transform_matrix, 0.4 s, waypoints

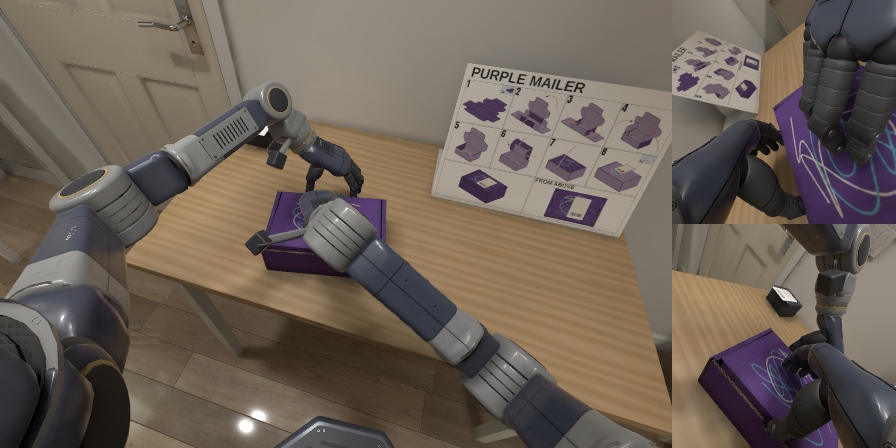R 461 133 883, 15 7 -99, 90 41 17, 75, tips 9 7 125, 21 96 126, 4 96 125, -13 97 122, -28 97 106. L 596 129 851, 0 0 -100, -15 99 0, 77, tips 18 0 125, 23 -92 125, 4 -92 125, -12 -93 121, -28 -94 107. Base. Head 12 52. Camera 108 17 1385, 60 13 -79, 21 -98 0
right matrix: -0.412 0.899 0.151 0.461 0.911 0.406 0.067 0.133 -0.001 0.165 -0.986 0.883; gripper: 0.075; thumb: 0.009 0.007 0.125; index: 0.021 0.096 0.126; middle: 0.004 0.096 0.125; ring: -0.013 0.097 0.122; little: -0.028 0.097 0.106
left matrix: -0.989 -0.150 0.002 0.596 -0.150 0.989 -0.005 0.129 -0.002 -0.005 -1.000 0.851; gripper: 0.077; thumb: 0.018 0.000 0.125; index: 0.023 -0.092 0.125; middle: 0.004 -0.092 0.125; ring: -0.012 -0.093 0.121; little: -0.028 -0.094 0.107
base: 0.000 0.000 0.000
head: 0.210 0.906

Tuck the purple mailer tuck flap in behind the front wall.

right matrix: -0.417 0.894 0.161 0.474 0.909 0.412 0.068 0.134 -0.006 0.175 -0.985 0.901; gripper: 0.063; thumb: 0.010 0.018 0.125; index: 0.021 0.096 0.125; middle: 0.004 0.096 0.126; little: -0.028 0.098 0.106
left matrix: -0.989 -0.145 -0.002 0.592 -0.145 0.989 -0.004 0.128 0.003 -0.004 -1.000 0.850; thumb: 0.025 0.000 0.125; index: 0.025 -0.092 0.125; ring: -0.012 -0.092 0.122; little: -0.027 -0.093 0.107
